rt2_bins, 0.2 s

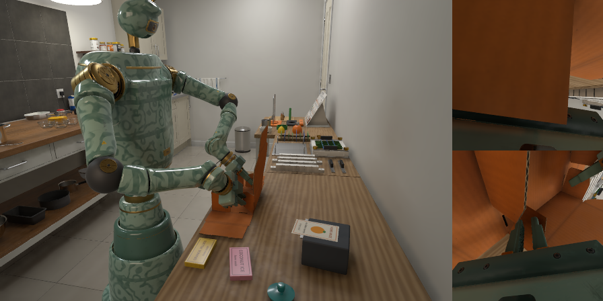R 471 -99 50, 34 66 -67, -15 74 65, 15. L 473 102 36, 72 -1 -69, -1 100 -2, 2. Base. Camera 651 -996 500, -24 93 -28, 97 24 -3

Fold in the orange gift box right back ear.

0 138 144 129 113 126 124 221 128 128 128 128 128 128 253 128 128 128
